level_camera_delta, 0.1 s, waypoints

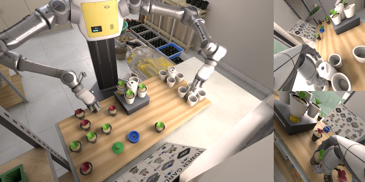R -239 740 492, 0 100 0, 82 0 -58, 47, tips 13 18 134, 26 83 136, 7 80 136, -11 43 71. L 393 667 624, 0 100 0, 58 0 81, 75, tips 11 -5 134, 25 -97 136, 7 -97 136, -11 -43 71. Camera 795, 2 76 65, 100 -3 0

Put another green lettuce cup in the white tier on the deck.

R500500500500500500494t500500500i500489499m500498500r500500499 L500500500500499499501t500501500i500500500m500500500r500500499
